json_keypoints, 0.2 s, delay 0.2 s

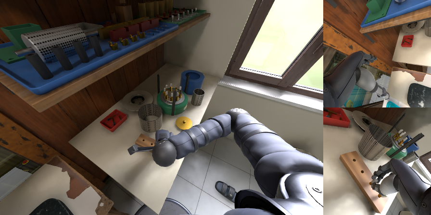R 387 -74 61, 7 -2 -100, 97 -24 7, 6, tips 15 34 125, 24 55 126, 6 53 126, -10 40 66, -22 40 59. L 300 399 432, 0 0 -100, -100 0 0, 96, tips 15 12 123, 21 -106 124, 4 -106 125, -13 -107 122, -28 -104 102. Base. Head -13 46. Camera 129 -19 591, 68 -16 -72, -23 -97 0
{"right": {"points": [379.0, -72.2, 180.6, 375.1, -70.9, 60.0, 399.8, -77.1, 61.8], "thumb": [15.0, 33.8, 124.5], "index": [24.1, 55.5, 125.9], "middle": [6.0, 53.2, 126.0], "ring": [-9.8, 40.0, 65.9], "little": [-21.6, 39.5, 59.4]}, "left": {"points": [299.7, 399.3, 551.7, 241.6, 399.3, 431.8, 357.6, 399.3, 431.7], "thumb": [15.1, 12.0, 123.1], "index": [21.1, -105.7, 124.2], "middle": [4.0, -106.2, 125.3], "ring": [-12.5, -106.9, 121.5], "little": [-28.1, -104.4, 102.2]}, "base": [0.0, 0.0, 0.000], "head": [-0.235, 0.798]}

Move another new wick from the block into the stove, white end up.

{"right": {"points": [378.9, -72.9, 189.3, 377.4, -72.3, 68.9, 397.2, -77.2, 70.3], "thumb": [16.3, 49.1, 119.3], "index": [21.9, 50.0, 122.7], "middle": [6.0, 47.6, 121.6], "ring": [-9.8, 40.0, 61.8], "little": [-20.6, 39.5, 56.4]}, "left": {"points": [299.8, 399.3, 551.7, 241.7, 399.3, 431.7, 357.7, 399.3, 431.7]}, "head": [-0.233, 0.798]}
